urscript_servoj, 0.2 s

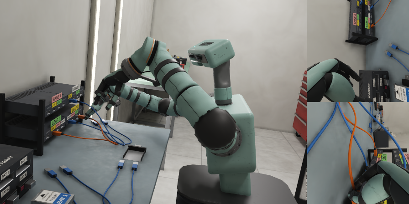R joints 63 55 -22 73 114 -80 -64, 680 -280 66, 59 0 -81, 1 100 0, 0, tips 13 31 103, 14 48 104, 6 37 58. L joints 124 108 -69 121 125 -97 29, 445 344 314, 28 41 -87, -82 57 0, 26, tips 13 -13 105, 13 -66 106, 5 -37 62. Torso joints 168. Base. Camera 204 1256 561, 10 -97 -23, -98 -13 11
servoj([1.0955, 0.9563, -0.3884, 1.2672, 1.9828, -1.3950, -1.1129]) # right
rq_move(255) # right
set_thumb([0.013, 0.031, 0.103]) # right
set_index([0.014, 0.048, 0.104]) # right
set_middle([0.006, 0.037, 0.058]) # right
servoj([2.1643, 1.8897, -1.1990, 2.1179, 2.1884, -1.6868, 0.5084]) # left
rq_move(173) # left
set_thumb([0.013, -0.013, 0.105]) # left
set_index([0.013, -0.066, 0.106]) # left
set_middle([0.005, -0.037, 0.062]) # left
set_torso([0.168])
set_base([0.000, 0.000, 0.0000])

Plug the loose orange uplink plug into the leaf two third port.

servoj([1.1164, 0.9414, -0.3917, 1.2224, 1.9853, -1.4042, -1.1342]) # right
set_thumb([0.013, 0.032, 0.103]) # right
set_index([0.014, 0.046, 0.104]) # right
set_middle([0.006, 0.037, 0.056]) # right
servoj([2.1623, 1.8863, -1.2007, 2.1149, 2.1854, -1.6847, 0.5073]) # left
set_thumb([0.012, -0.013, 0.105]) # left
set_index([0.013, -0.065, 0.106]) # left
set_base([0.000, 0.000, 0.0002])
